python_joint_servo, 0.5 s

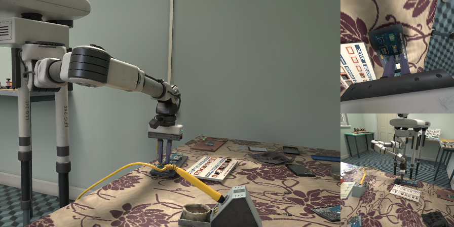R joints 22 96 -101 122 90 -78 -13, 559 247 42, -2 -1 -100, -92 -38 2, 15. Torso joints 434. Base. Camera 1211 -631 332, -58 81 -12, 81 59 4
arm.servo_j([0.385, 1.674, -1.762, 2.127, 1.579, -1.364, -0.235])
arm.gripper.move(0.015)
torso.move(0.434)
base.move(0.000, 0.000, 0.000)

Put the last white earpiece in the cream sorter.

arm.servo_j([0.385, 1.673, -1.764, 2.127, 1.577, -1.363, -0.235])
arm.gripper.move(0.000)
